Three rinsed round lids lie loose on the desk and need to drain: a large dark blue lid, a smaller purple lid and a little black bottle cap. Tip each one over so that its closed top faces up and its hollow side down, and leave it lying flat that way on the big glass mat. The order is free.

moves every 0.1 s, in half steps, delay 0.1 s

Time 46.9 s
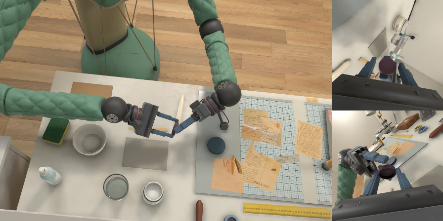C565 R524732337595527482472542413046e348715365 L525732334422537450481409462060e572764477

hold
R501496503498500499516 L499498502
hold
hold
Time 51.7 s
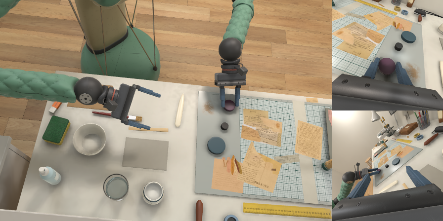C565 R506713344595527483472541413100e329690371 L580749367508560420400501490045e612754526

L499502502500500500517
hold
R499498504
hold
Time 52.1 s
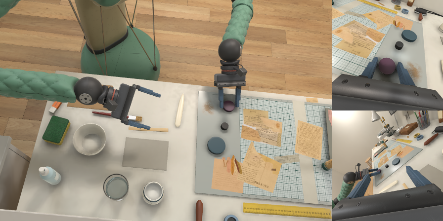C565 R506713344595527483472541413100e329690371 L580750367508560420400501491053e612755526

L500488506
L499472510
L499454516
L499440525
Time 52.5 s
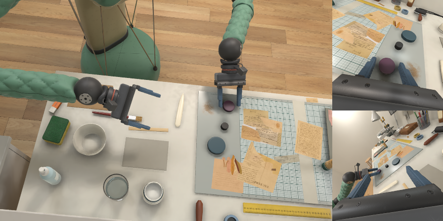C565 R506714344595527483472541413100e329690371 L580749368508560420400501490062e612754526

L497436537500500500538
L495434551e522474515
L495440555e523476522
L495452551e519480521
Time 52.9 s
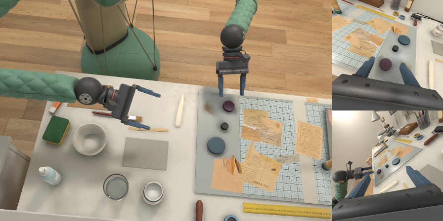C565 R506714344595527483472541413100e329690371 L579736375508560420400501490081e616749528

L498468535
L499482516
hold
hold
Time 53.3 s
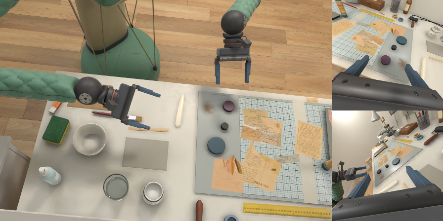C565 R506714344595527482472541413100e329690371 L578729382508560420400501490100e619746532

hold
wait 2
L501498504
hold
hold
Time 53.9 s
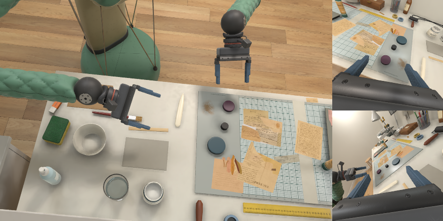C565 R506714344595527483472541413100e329690371 L578729383508560420400501490100e619746532

hold
hold
hold
hold
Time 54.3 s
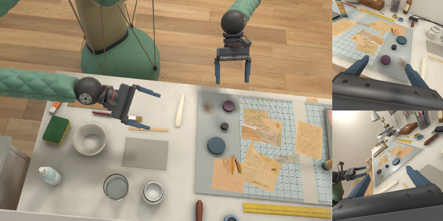C565 R506714344595527483472541413100e329690371 L578729383508560420400501490100e620746532

hold
hold
hold
hold
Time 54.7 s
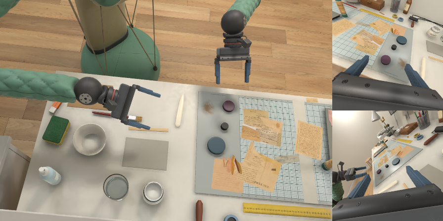C565 R506714344595527483472541413100e329690371 L578729383508560420400501490100e620746532

done
